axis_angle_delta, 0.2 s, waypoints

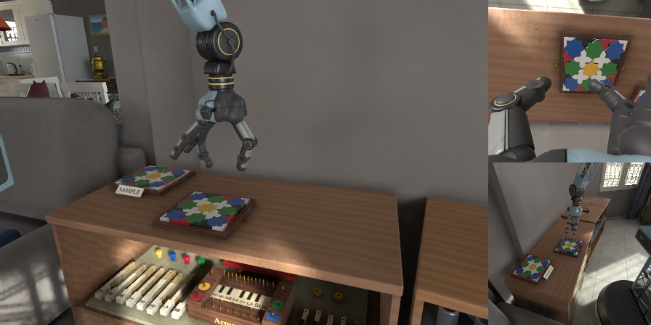R 507 -399 172, 2 1 -100, 34 94 2, 65, tips 0 -45 176, 30 125 157, 0 43 178, -30 125 157. Base. Camera -278 -477 422, 95 4 -31, 3 -100 -4

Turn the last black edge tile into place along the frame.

position: -0.4 0.1 0.3; rotation: 0.51 0.86 -0.07 0.4; gripper: 8.7; thumb: 0.0 -1.3 0.0; index: 0.0 0.0 0.1; middle: 0.0 1.2 0.0; ring: 0.0 0.0 0.0
base: 0.0 0.0 0.0
